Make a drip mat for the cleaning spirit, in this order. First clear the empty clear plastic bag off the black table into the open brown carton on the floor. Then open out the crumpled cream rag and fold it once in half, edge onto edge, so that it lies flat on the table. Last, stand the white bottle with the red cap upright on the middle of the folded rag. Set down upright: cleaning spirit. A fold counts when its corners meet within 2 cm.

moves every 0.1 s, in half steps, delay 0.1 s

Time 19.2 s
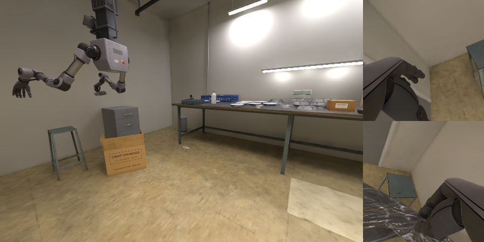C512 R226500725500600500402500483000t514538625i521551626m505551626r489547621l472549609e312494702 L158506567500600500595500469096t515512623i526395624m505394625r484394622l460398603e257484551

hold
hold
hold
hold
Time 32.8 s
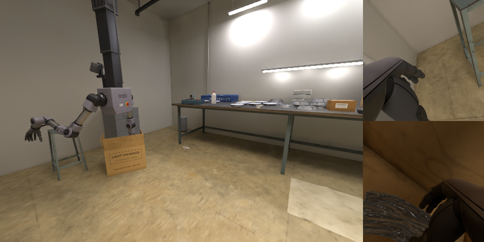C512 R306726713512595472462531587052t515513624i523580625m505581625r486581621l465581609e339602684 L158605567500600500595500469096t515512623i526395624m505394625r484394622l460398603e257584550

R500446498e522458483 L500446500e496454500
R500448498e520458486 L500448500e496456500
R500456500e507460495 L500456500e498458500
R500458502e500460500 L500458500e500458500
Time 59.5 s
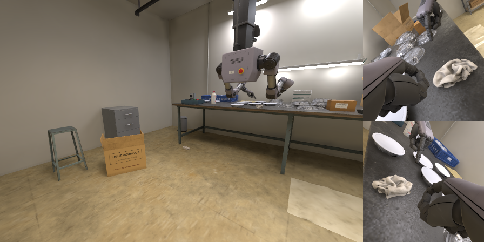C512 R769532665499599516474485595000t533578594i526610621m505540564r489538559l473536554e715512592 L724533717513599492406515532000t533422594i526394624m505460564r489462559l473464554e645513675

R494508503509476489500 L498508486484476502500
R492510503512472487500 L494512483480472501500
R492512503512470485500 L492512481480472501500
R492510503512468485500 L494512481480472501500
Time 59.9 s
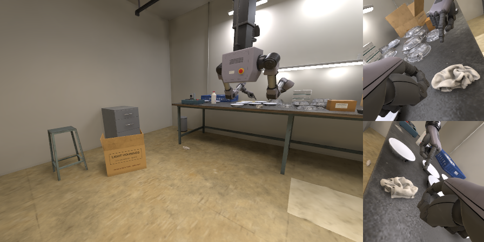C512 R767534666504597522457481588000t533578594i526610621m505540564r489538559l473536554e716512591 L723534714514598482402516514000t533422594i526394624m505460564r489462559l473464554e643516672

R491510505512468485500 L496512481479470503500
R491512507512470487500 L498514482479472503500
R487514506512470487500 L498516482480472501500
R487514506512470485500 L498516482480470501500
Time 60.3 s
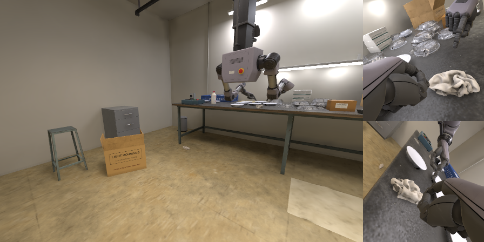C512 R766536667507594532436480574000t533578594i526610621m505540564r489538559l473536554e716512591 L722537709517594471401514491000t533422594i526394624m505460564r489462559l473464554e639520667

R487514508512470485500 L498514482479472503500
R487514508512470487500 L499516480479472503500
R487516508512470487500 L500516482480472501500
R485518508512470485500 L501520480480472501500
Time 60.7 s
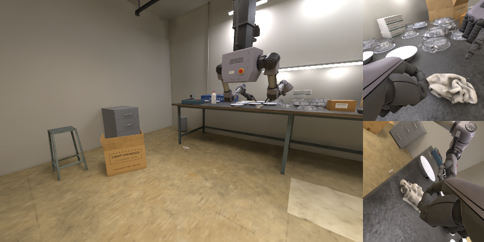C512 R762540669509589544417482553000t533578594i526610621m505540564r489538559l473536554e717511592 L722540704523588460407509465000t533422594i526394624m505460564r489462559l473464554e636524660

R485520510512470485500 L502522482481472504500
R483522510512470485500 L504524482481472504500
R483522510512468485500 L504524482480470501500
R481524508512470487500 L504524480480470501500
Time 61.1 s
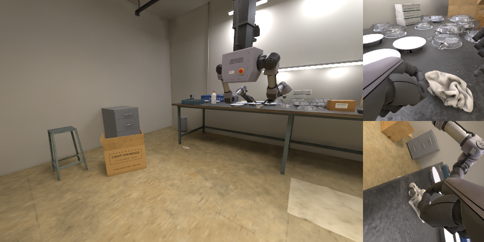C512 R759544672508585552407487534000t533578594i526610621m505540564r489538559l473536554e717511593 L723545701530583454415501448000t533422594i526394624m505460564r489462559l473464554e635526654

R483522508509474489500 L502524482482474502500
R487518508507478489500 L504520484486480502500
R491512507507482491500 L503514490490484503500
R494508503505488495500 L503508494492488501500
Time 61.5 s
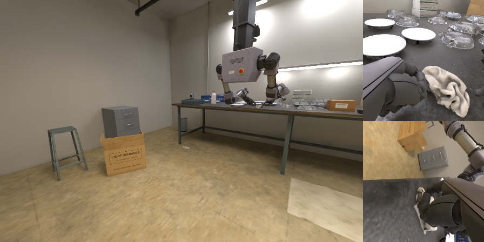C512 R755548674504580560401494514000t533578594i526610621m505540564r489538559l473536554e716509595 L724549697538577449426492433000t533422594i526394624m505460564r489462559l473464554e635528646

R498504502
L498502498
R500500500500500500500
hold
hold
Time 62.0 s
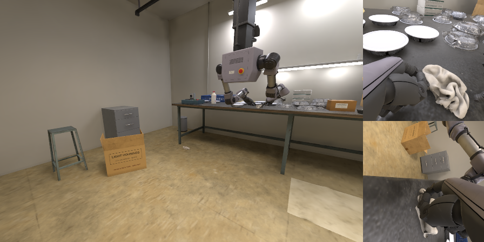C512 R755549674503579561401495511000t533578594i526610621m505540564r489538559l473536554e716509596 L724550696539576449428491431000t533422594i526394624m505460564r489462559l473464554e634528645

hold
hold
R502500500
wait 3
R500504502 L502502498
R497506506 L504506497
R497510510 L509510495
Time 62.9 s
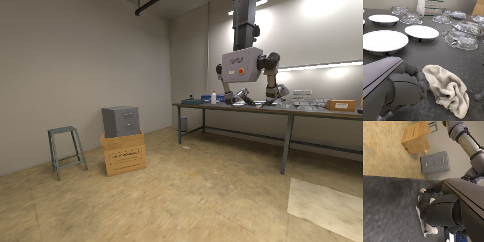C512 R755549674503579561401495511000t533578594i526610621m505540564r489538559l473536554e716509596 L725550696539576449428491431000t533422594i526394624m505460564r489462559l473464554e635528645

R496512514 L511512493
R496514514 L511512491
R496514514 L511512491
R497512512 L507510493
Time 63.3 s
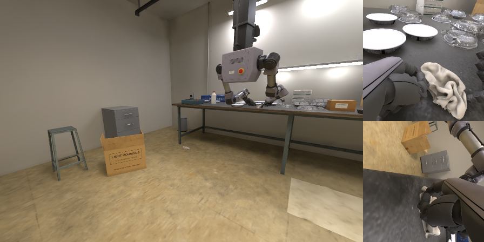C512 R755551677503579561401495511000t533578594i526610621m505540564r489538559l473536554e717507597 L727552695539576449428491431000t533422594i526394624m505460564r489462559l473464554e636528644

R499506510500500498500 L505506495
R500504504
L502502498
hold
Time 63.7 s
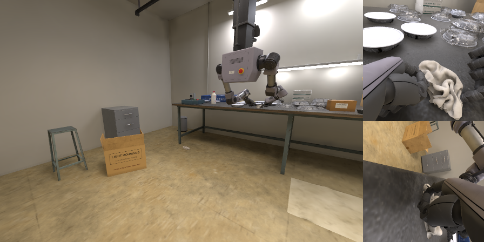C512 R754553679504579561401496511000t533578594i526610621m505540564r489538559l473536554e717506599 L728554694539576449428491431000t533422594i526394624m505460564r489462559l473464554e637528642

R500500500
hold
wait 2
R500502500 L500504500
R500504500 L500506500
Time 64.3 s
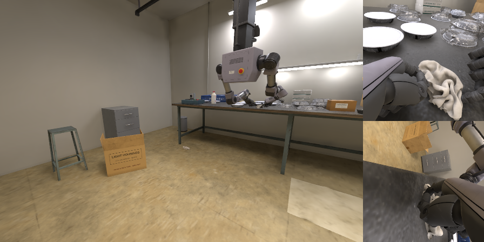C512 R754553679504579561401496511000t533578594i526610621m505540564r489538559l473536554e717506599 L728554694539576449428491431000t533422594i526394624m505460564r489462559l473464554e637528642

R500506500 L498506500
R500506502 L500504500
R500506502 L502506498
R502506496500500500500 L503506504
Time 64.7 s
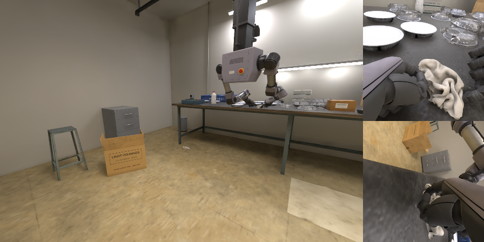C512 R754554679503579561401496511000t533578594i527611621m505540564r489538559l473536554e717506599 L728555694539576449428491431000t533422594i526394624m505460564r489462559l473464554e637528642

R508504485 L500506514i501496497
R515504474 L499506520i501495496
R520504470 L501504522
R520504468i500498501 L501504524i500496496
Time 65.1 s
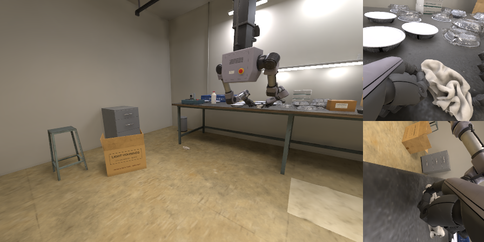C512 R757554675503579561401495511000t533578594i527612620m505540564r489538559l473536554e719507596 L729555697540576449428491431000t533422594i526391622m505460564r489462559l473464554e637527646

R520504470i500497501 L501504526i500497497
R522504470i500496502 L505502523i500498498
R524504469 L512502520i500496498
R526504467i499495502 L516502518i500499500
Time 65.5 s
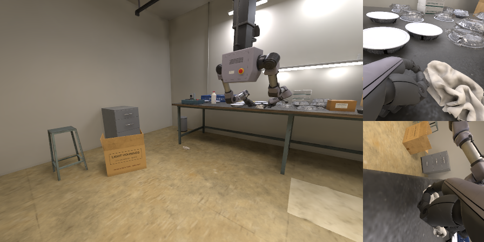C512 R761554669503579561401495511000t533578594i527612621m505540564r489538559l473536554e721508593 L730556702539576449428491431000t533422594i527387619m505460564r489462559l473464554e638526651

R529506465i500496502 L518502518i500501501
R529506465i500496502 L518504518i500502502
R527504465i499494502 L516504516i500502501
R527504465 L516506516i500498500
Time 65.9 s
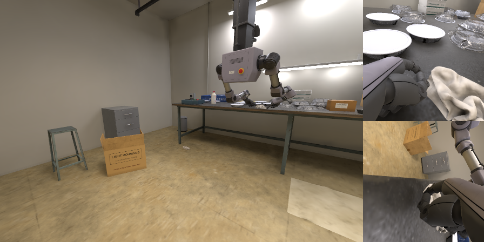C512 R767554663503579561401495511000t533578594i527612621m505540564r489538559l473536554e725508588 L734556707540576449428492431000t533422594i526390620m505460564r489462559l473464554e641524655

R527506465 L516506516498500502500i500499500
R522506472 L512506514
Ri499494502
L500506498
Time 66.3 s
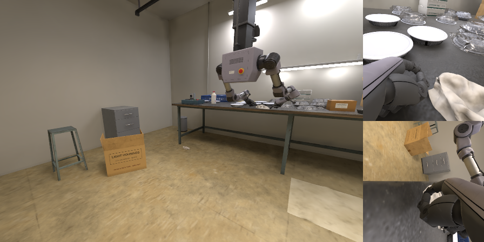C512 R771554658502579561401494511000t533578594i527612621m505540564r489538559l473536554e728507586 L736556710540576449428492431000t533422594i526391621m505460564r489462559l473464554e643522658

Ri499493502 Li500499500
R502504496
R503502494498500498500 L498502498500502502500
R503496490496504500500i499493502 L496496501502504502500i500500501
R502488486494510503500 L493486505504508500500i500500501
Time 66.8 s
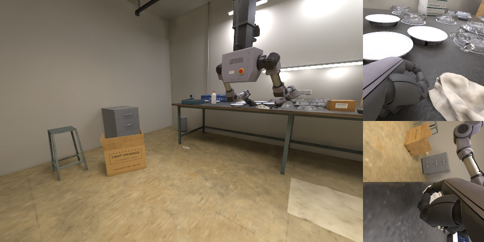C512 R771554658502579561401494511000t533578594i526610621m505540564r489538559l473536554e728507586 L736556709540576449427492432000t533422594i526390621m505460564r489462559l473464554e643522658

R502482486491516509500 L491476509506512499500
R501480490490520513500i500504499 L487474510510516499500
R503480494488526517500i501505499 L485476508514520498500i500500499
R504486500486528518500 L485484504516522498500
